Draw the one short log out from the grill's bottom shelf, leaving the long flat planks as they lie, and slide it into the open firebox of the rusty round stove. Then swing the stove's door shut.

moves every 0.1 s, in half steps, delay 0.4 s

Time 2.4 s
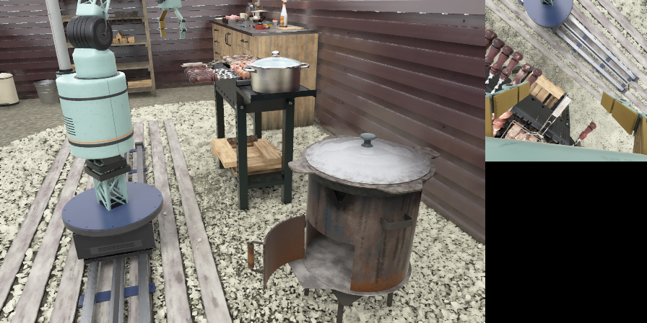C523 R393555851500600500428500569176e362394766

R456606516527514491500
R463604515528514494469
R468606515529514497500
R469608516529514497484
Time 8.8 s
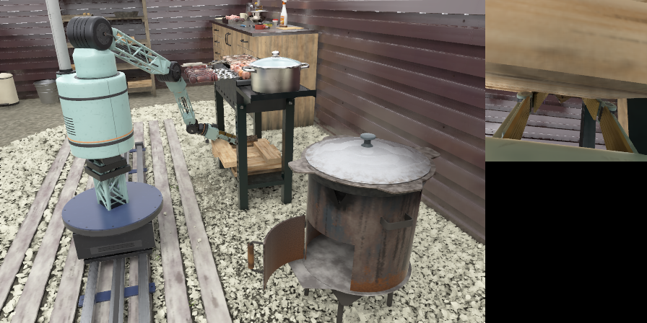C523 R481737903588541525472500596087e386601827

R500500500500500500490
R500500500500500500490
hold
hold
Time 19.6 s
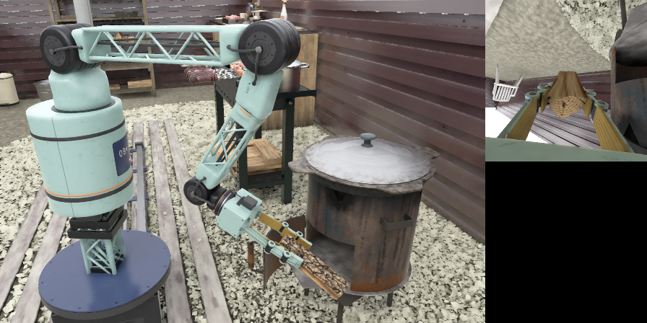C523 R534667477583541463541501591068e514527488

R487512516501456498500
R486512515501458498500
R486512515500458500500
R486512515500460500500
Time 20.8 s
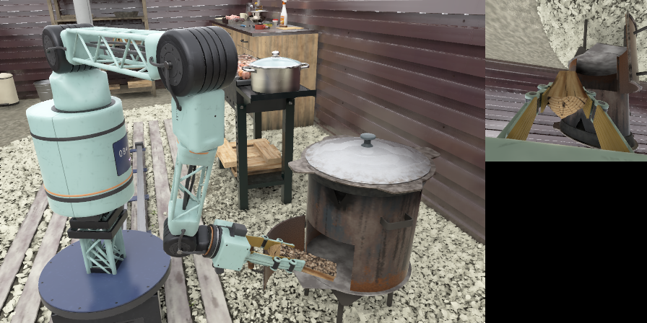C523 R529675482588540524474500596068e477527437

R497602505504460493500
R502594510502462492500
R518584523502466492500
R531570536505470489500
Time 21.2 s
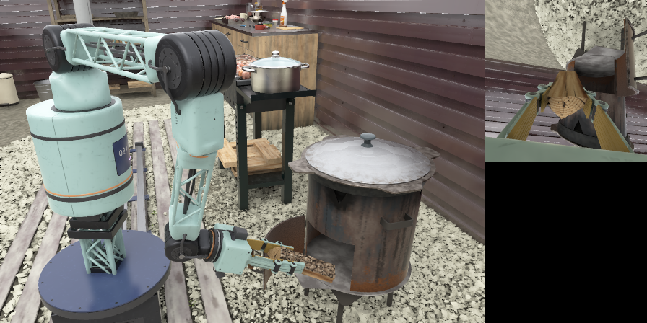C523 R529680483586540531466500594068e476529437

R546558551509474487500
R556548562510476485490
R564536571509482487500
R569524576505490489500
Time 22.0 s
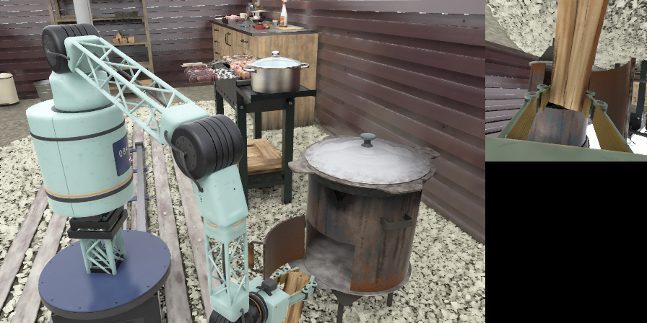C523 R543709500564520574424499565061e478573445

R568504578
R568502578500504500500
R571504577
R569506576
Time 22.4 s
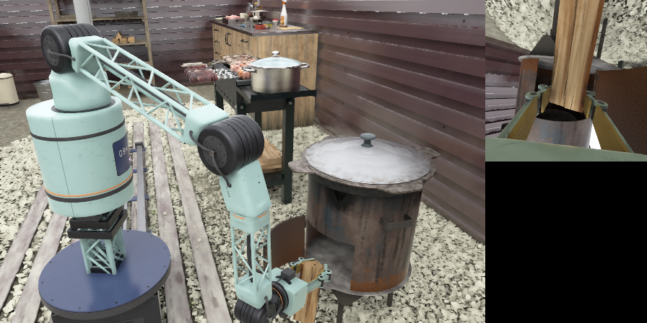C523 R558711517564517575424500565057e490579461

R557518563500504500500
R542532549
R528540533
R519542523
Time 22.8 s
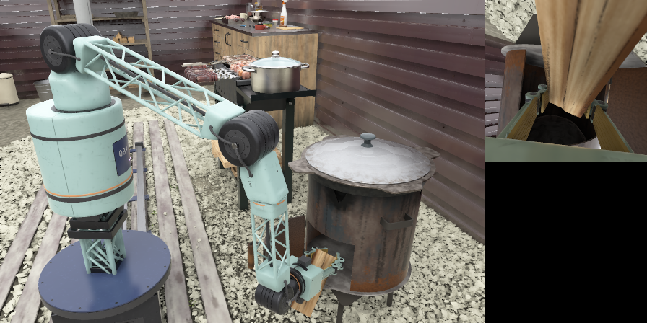C523 R572712533563517575424500564056e501580477

R511552522
R510550523513506493490
R507494499502500496460
R502502496499498502460
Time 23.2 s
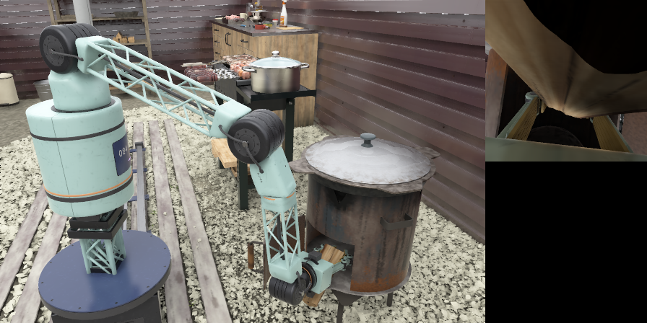C523 R581718541562522575423501564056e506584488

R502496496502502501460
R498502499503502499460
R499498502501502498460
R500500500501504498490
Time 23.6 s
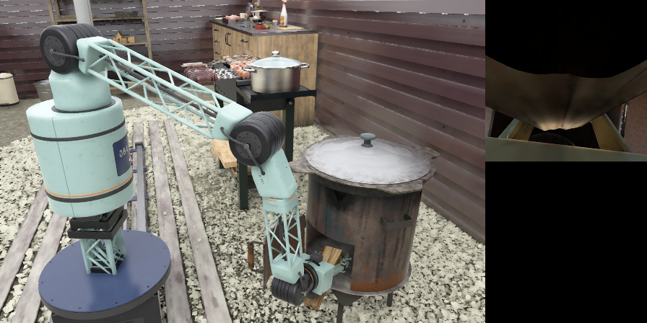C523 R582720543561524575422502563056e506586491

R502500501499504502490
R503502504497504505490
R504500506494504508500
R504502505491504509500
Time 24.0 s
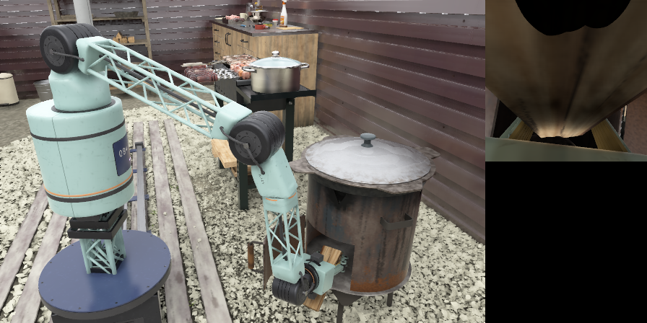C523 R581721542561524575422502563040e506585490

R506502505491504509500
R506502505491502509500
R508500506491502509500
R510502507492502507500
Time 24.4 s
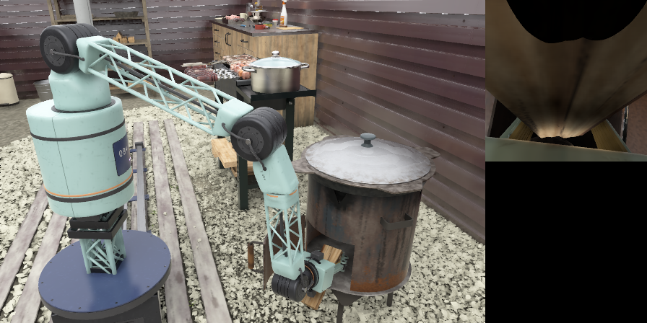C523 R582721543562527573424501564039e508583491

R509502509492500507500
R509502509493500505500
R507500508495500506500
R507500508495502506500
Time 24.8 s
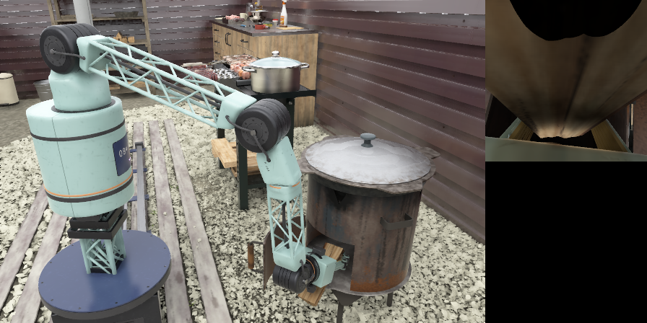C523 R583722544562533571425500566039e510578493

R507500508493502505500
R507500508493502505500
R507502508493500505500
R507502508495500506500
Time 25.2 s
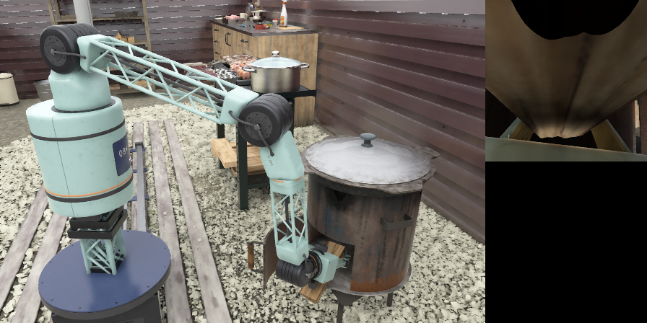C523 R585722546561537570425500566039e512575496

R509500509495500504500
R506500505495500504500
hold
hold
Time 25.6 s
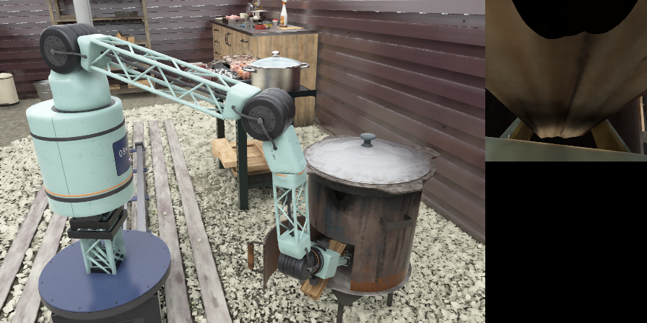C523 R587723548561541568426500567039e514572499

hold
R500498500500500500540
R500500500500500500540
R500500500498500499540
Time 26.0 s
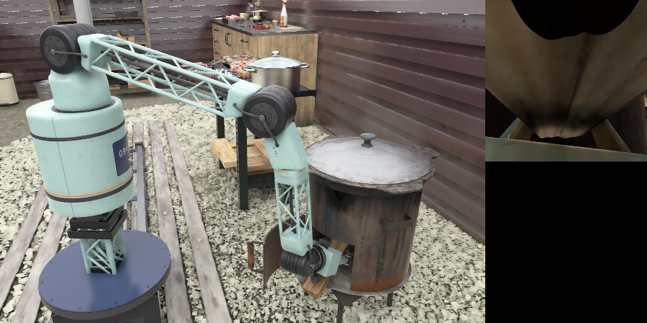C523 R588723549560543567426500567039e515571501

R500500500498500499538
R500500500
R504500502504498497493
hold
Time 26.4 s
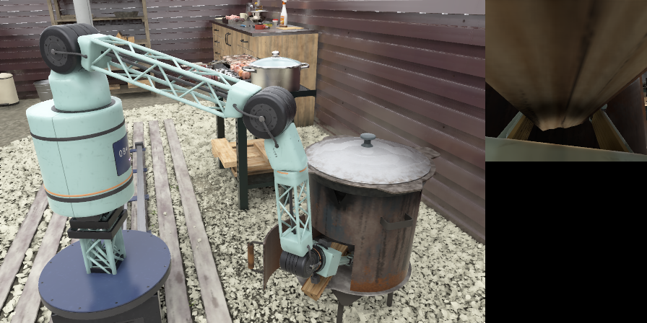C523 R588723549560543567426500567068e515571500

hold
hold
hold
R494494495500500500520
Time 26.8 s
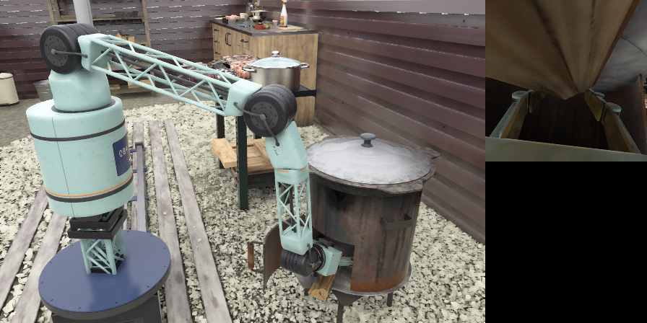C523 R588723549560543567426501567099e516570501

R487488486
R484486483
R483488485
R483486485
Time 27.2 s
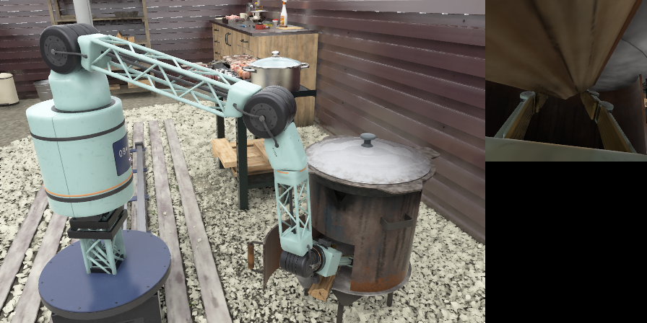C523 R587723549560543567425501567082e515571500

R481486481501498503500
R474484476
R467480467
R458478454
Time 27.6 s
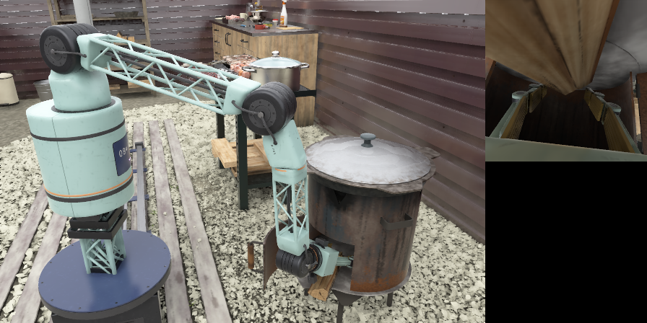C523 R584720546561543567426501567102e515567497

R450478445503498499500
R443478439
R443480437504498497500
R442480434504498497500
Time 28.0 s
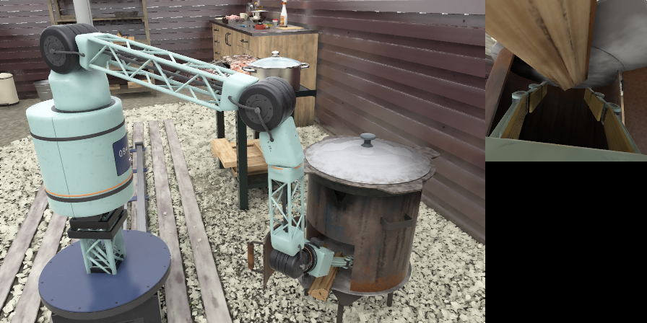C523 R578716539560543567426500567102e513563491

R438486432505498498500
R436492429
R431498424504498497500
R429502423505498496500
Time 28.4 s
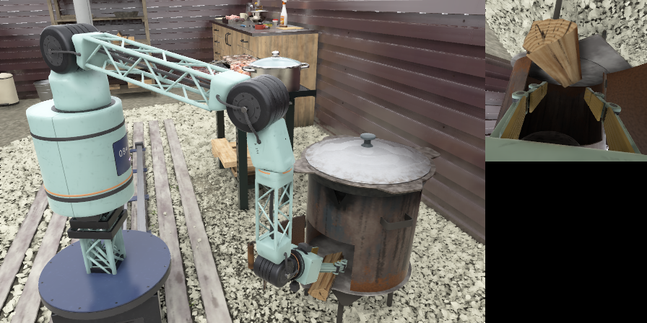C523 R566711526561542567426501567102e507559477

R430506421
R428506420505498498500
R435504426505498498500
R459504452
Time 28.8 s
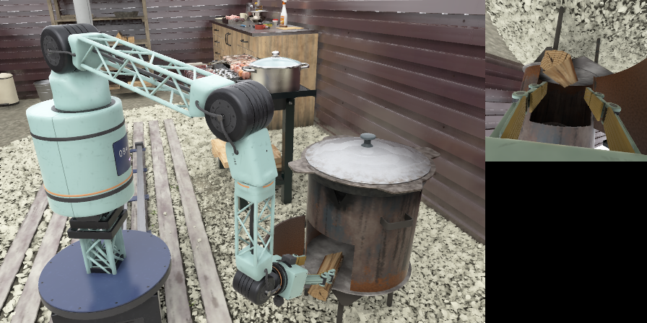C523 R552710511562539568426501567102e496558461

R486502484
hold
hold
hold
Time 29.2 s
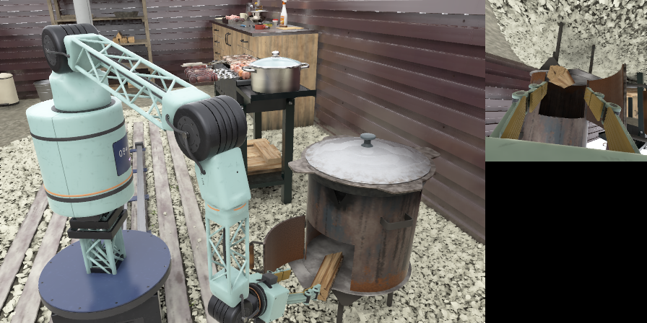C523 R538711495563536569426500567102e480563444

hold
R512514495505494496477
R523526490509490491460
R529534488512488490460
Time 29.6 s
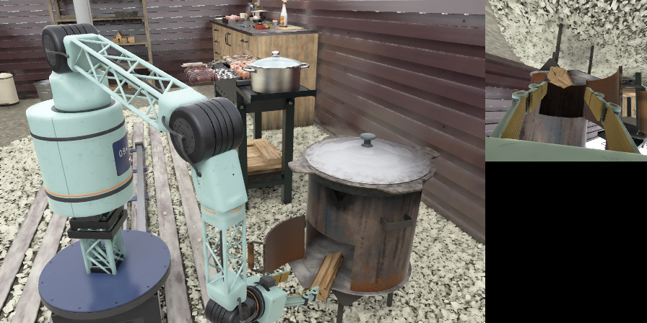C523 R538711494562536570425500567102e478563443

R529532488512490490460
R530534486512492490460
R529532488512492490460
R529530492510494489460
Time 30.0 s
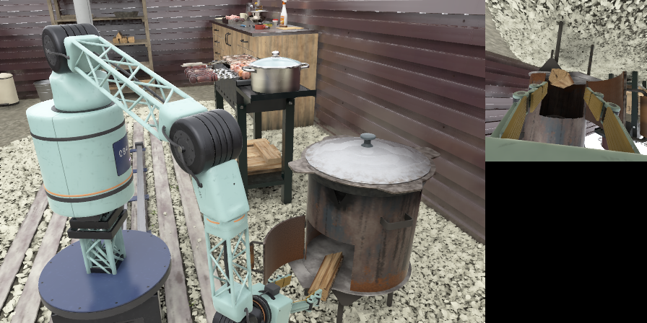C523 R541714493559531575422499562094e478570444

R527526500509496491469
R524518510
R519510519502504496500
R517504524
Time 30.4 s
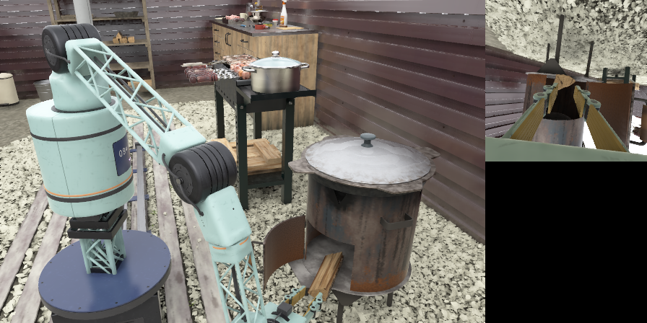C523 R547721490552521583416499554037e474590449

R515504528
R521502538
R527502548
R530502556
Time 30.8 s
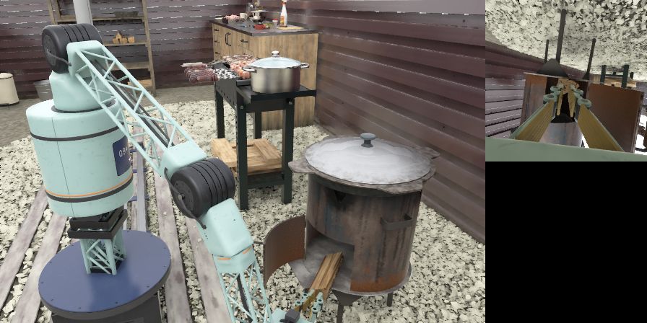C523 R551724493551516585414500551014e473603455

R532500557
R530500556
R532500557
R532500557
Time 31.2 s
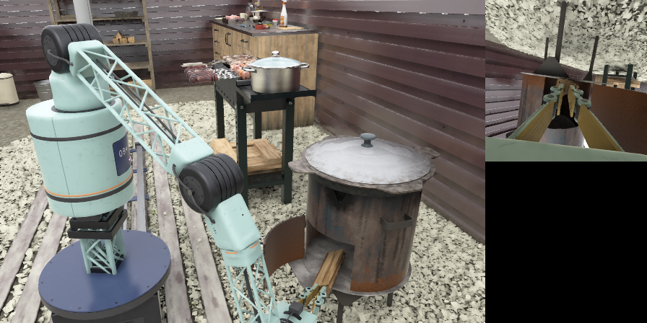C523 R556725502552516584415500553014e477602460

R530500556
R530500556
R529500553
R526500545
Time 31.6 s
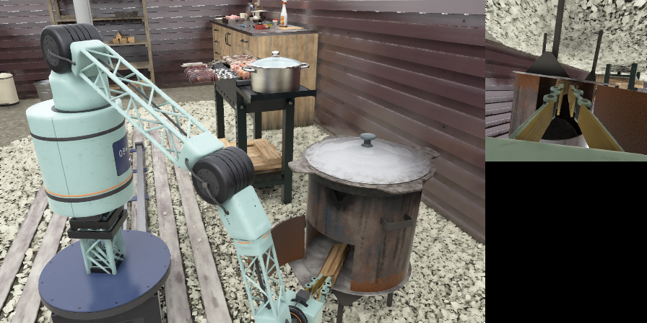C523 R563725513552516584415500553014e485601467

R520500535
R518500532
R515500528
R510500516
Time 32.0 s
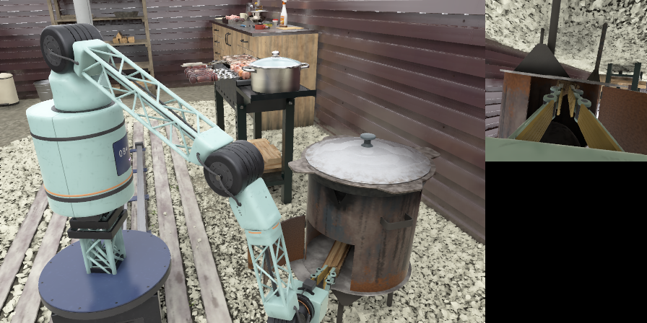C523 R568725524552516584415500553014e491600475

hold
hold
hold
R473486466497508501500
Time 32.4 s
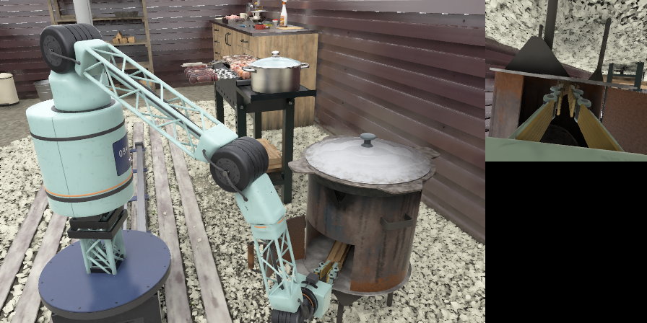C523 R572725531552516584415500553014e494600480

R445472431494514504503
R432464413493516505500
R432470418492512507508
R428472418494510508500
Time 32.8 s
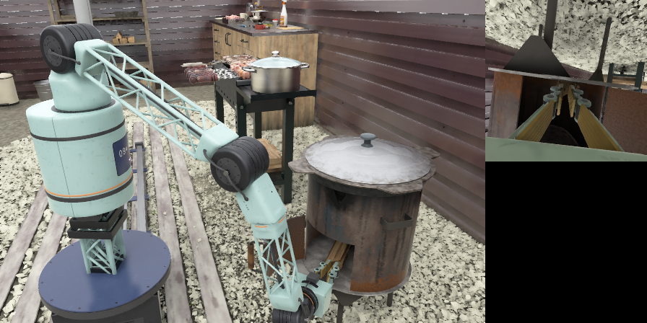C523 R572725531552516584415500553014e495600481

R425476419493508510509
R424478420493506510500
R424478420491504509509
R424480420491506509500
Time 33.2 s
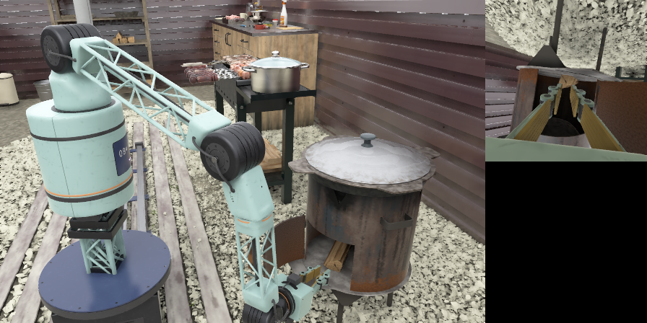C523 R558718514563523574423501564024e491584465

R422480424493506510508
R416478432493508510500
R408478446494510508504
R401478478495512506500
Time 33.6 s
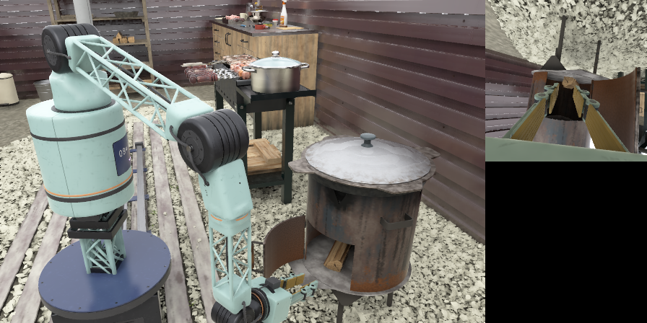C523 R542713497567531568429501570041e481571448

R401480514497514505500
R405482545500514504500
R410484562501514503500
R414484571502512501500
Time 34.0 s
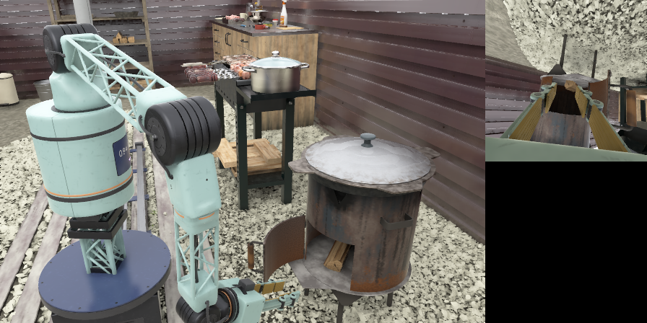C523 R524709484571538559436501577053e468560433

R417486574503512499500
R418486577503512499500
R426486579503514499500
R454492589504516497500
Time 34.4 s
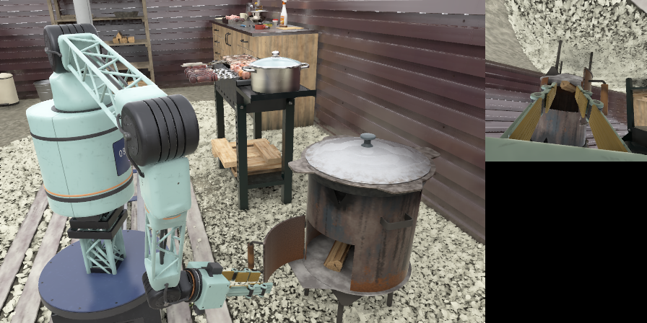C523 R504705493577541549446501584053e458557425

R486500594505516496500
R498504564505510496500
R499502524502504496500
hold
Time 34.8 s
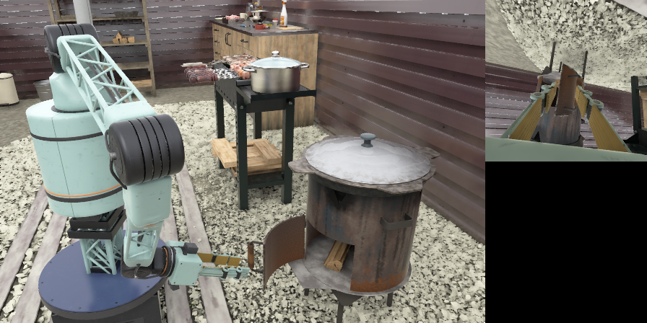C523 R488702509582541539457501590053e452565422

hold
R524506510503498499494
R550512521502498501489
R563516526502498501500
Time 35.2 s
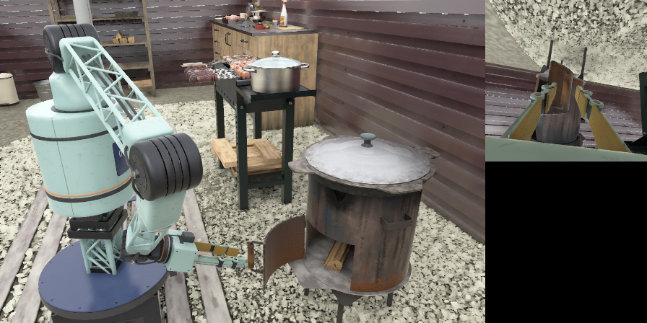C523 R487702520586539533463501593053e458578430

R558512523
R537508515
hold
hold
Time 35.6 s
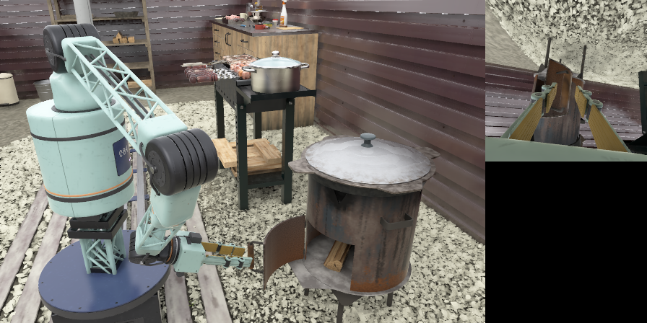C523 R494704523585539536461499592045e465578436

R499500502500500500474
hold
hold
hold
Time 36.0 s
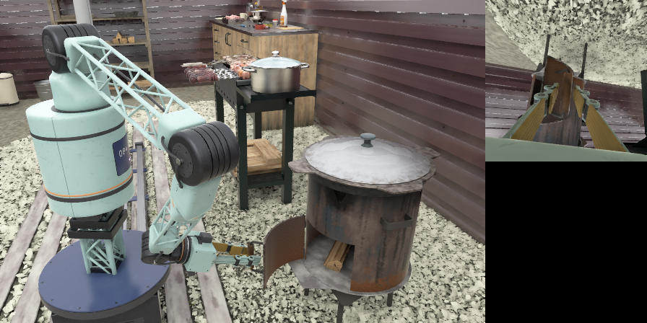C523 R500706525585539536462499592042e476577445

hold
hold
R502500496
R514500478500496500500
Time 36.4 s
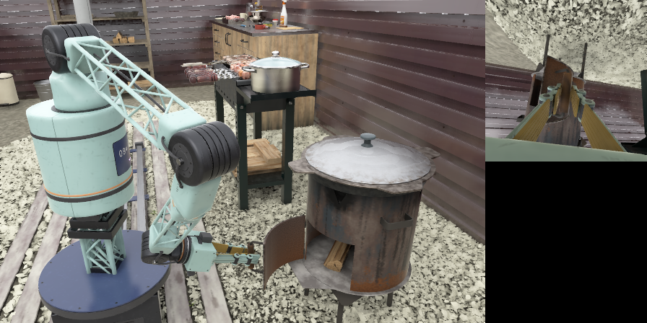C523 R500706525585538536461499592021e476577445

R529500457500494500500
R548500437500490500500
R563500425499488502500
R563498434499490502500
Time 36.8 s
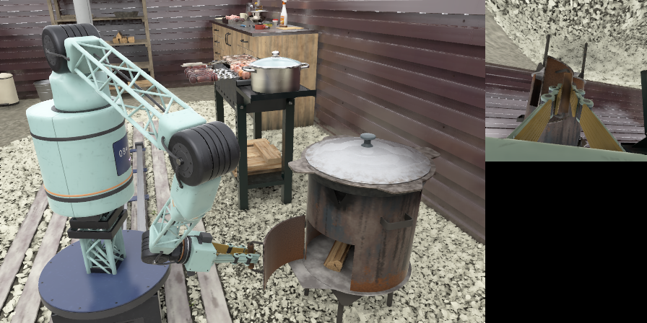C523 R501706525585538536461499592021e476577445

R557498451499494502500
R552498459499498502500
R551498463500496500500
R555498468500494500500
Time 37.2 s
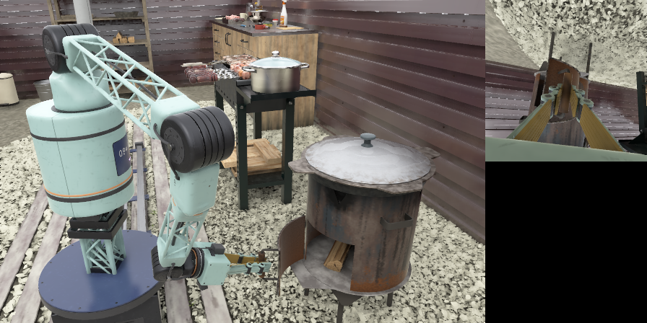C523 R512706511581538544452499588021e474567439

R558498471500494500500
R558498474499496502500
R563498474499498502500
R582500477500494500500
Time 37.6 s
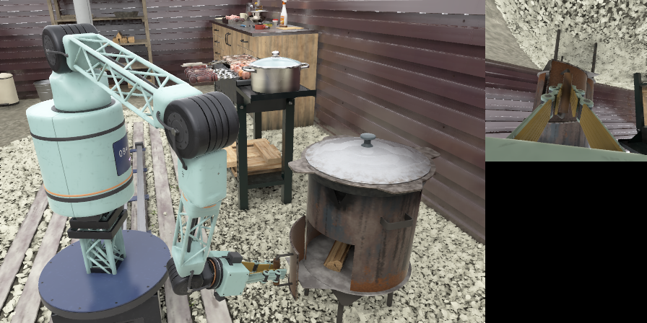C523 R523706503578538550447499585021e476559440

R599500479500490500500
R603500488499490502500
R594500497497494501500
R580500503497498501500
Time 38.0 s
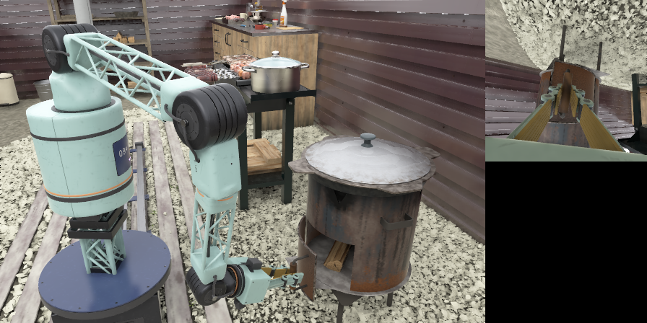C523 R536706498575538554442499581021e481556443

R568500508500498500500
R554500510500498500500
R543500509500498500500
R532500508
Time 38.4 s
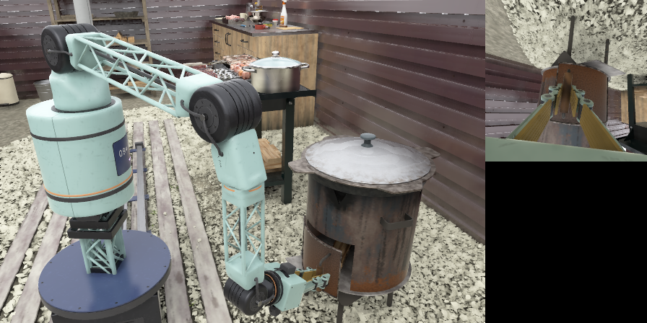C523 R557706496568539562433499574021e488555451

R526500507500502500500
R516500504500500500500
R510500503
hold
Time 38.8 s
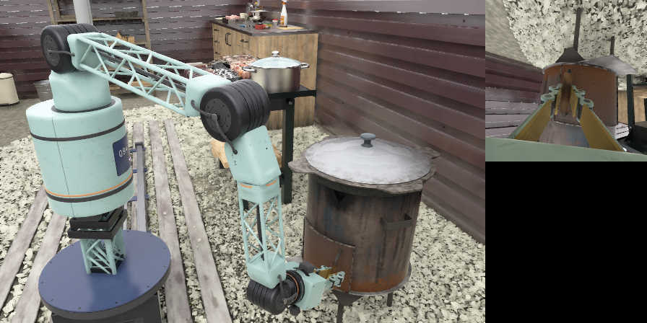C523 R567706498566539565430499571021e493557458

hold
R500500500500500500500
hold
hold
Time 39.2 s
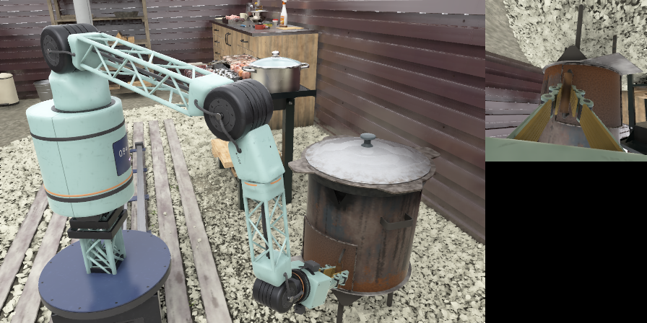C523 R570706499565539565430499571021e495557460

hold
R500500500
hold
hold
